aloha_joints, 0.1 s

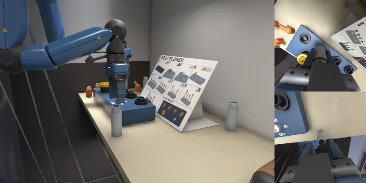R joints 1 -13 124 0 -111 -13, 346 -217 143, 0 1 -100, 21 -98 -1, 60. L joints -12 2 116 -7 -112 46, 446 166 181, 12 9 -99, 61 -79 0, 38. Torso joints 786. Base. Camera 238 -887 330, 25 94 -24, 97 -26 1
[-0.202, 0.030, 2.020, -0.121, -1.948, 0.810, 0.40, 0.011, -0.226, 2.159, 0.006, -1.930, -0.220, 0.63, 0.786, 0.000, 0.000, 0.000]

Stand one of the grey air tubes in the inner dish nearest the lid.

[-0.264, 0.016, 2.009, -0.114, -1.929, 0.851, 0.34, 0.027, -0.238, 2.166, 0.002, -1.927, -0.241, 0.63, 0.786, 0.000, 0.000, 0.000]
